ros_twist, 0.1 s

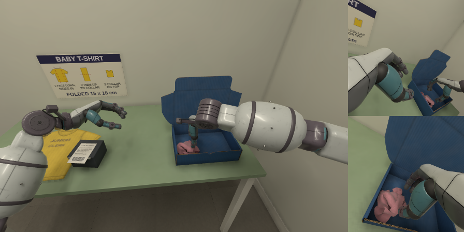R 756 -144 876, 0 5 -100, 99 -14 -1, 56, tips 21 20 153, 30 96 154, 5 97 154. L 757 174 1010, -4 -88 -46, -98 12 -15, 49, tips 22 -23 153, 30 -93 155, 6 -93 155. Base. Head -5 35. Camera 232 -7 1381, 82 -7 -57, -9 -100 0

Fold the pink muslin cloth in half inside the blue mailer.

right_twist: {linear: {x: 0.000, y: 0.009, z: -0.111}, angular: {x: -0.11, y: 0.01, z: -0.08}}
right_gripper: {position: 0.057}
right_thumb: {thumb_x: 0.000, thumb_y: 0.000, thumb_z: 0.000}
right_index: {index_x: 0.000, index_y: 0.000, index_z: 0.000}
right_middle: {middle_x: 0.000, middle_y: 0.000, middle_z: 0.000}
left_twist: {linear: {x: 0.000, y: 0.030, z: -0.069}, angular: {x: -0.26, y: 0.17, z: 0.08}}
left_gripper: {position: 0.049}
left_thumb: {thumb_x: 0.000, thumb_y: 0.000, thumb_z: 0.000}
left_index: {index_x: 0.000, index_y: 0.000, index_z: 0.000}
left_middle: {middle_x: 0.000, middle_y: 0.000, middle_z: 0.000}
cmd_vel: {linear: {x: 0.000, y: 0.000}, angular: {z: 0.00}}
head: {pan: 0.00, tilt: 0.00}
